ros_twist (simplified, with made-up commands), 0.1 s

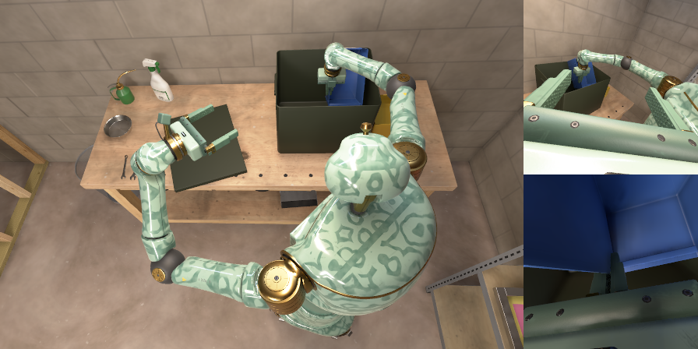R 498 -511 275, 2 -4 -100, -72 -70 1, 3. L 421 79 671, -10 -99 -7, -99 9 8, 110. Camera -69 326 1327, 39 -29 -87, -68 -73 -6

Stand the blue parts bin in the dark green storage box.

right_twist: {linear: {x: 0.001, y: -0.003, z: -0.229}, angular: {x: 0.00, y: 0.00, z: 0.00}}
right_gripper: {position: 0.000}
left_twist: {linear: {x: 0.003, y: -0.003, z: -0.001}, angular: {x: 0.00, y: 0.00, z: 0.00}}
left_gripper: {position: 0.110}
